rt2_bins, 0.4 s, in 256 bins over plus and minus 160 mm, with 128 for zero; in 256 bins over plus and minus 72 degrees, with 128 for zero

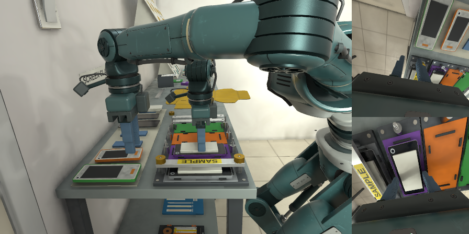R 359 164 42, 0 -1 -100, 16 -99 1, 62. L 483 351 121, 0 -1 -100, 16 -99 1, 31. Base. Camera 264 775 343, 25 -91 -34, -97 -24 -7

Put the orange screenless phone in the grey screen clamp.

0 128 128 178 128 128 128 110 128 128 128 128 128 128 183 128 128 128
